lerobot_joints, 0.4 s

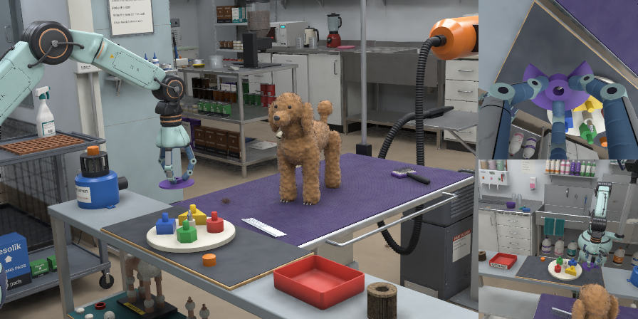R joints -10 34 80 -2 58 78, 561 100 131, 1 0 -100, 39 -92 0, 30, tips 0 -22 147, 20 12 146, -20 12 147. Torso joints 285. Base. Camera 40 -1560 597, 39 89 -24, 91 -41 -5
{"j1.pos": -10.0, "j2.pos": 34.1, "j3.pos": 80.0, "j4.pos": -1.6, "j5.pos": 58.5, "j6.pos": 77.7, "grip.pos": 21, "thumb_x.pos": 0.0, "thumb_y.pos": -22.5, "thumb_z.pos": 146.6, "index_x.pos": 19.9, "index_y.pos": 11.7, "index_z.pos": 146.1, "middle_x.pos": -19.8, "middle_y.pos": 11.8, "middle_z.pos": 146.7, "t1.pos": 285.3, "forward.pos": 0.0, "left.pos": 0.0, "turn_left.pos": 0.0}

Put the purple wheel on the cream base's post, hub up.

{"j1.pos": 0.7, "j2.pos": 30.3, "j3.pos": 85.7, "j4.pos": -0.1, "j5.pos": 56.5, "j6.pos": 62.5, "grip.pos": 10, "thumb_x.pos": 0.0, "thumb_y.pos": -12.7, "thumb_z.pos": 142.4, "index_x.pos": 9.2, "index_y.pos": 4.8, "index_z.pos": 141.0, "middle_x.pos": -6.8, "middle_y.pos": 3.3, "middle_z.pos": 140.7, "t1.pos": 285.2, "forward.pos": -0.1, "left.pos": 0.2, "turn_left.pos": 0.0}
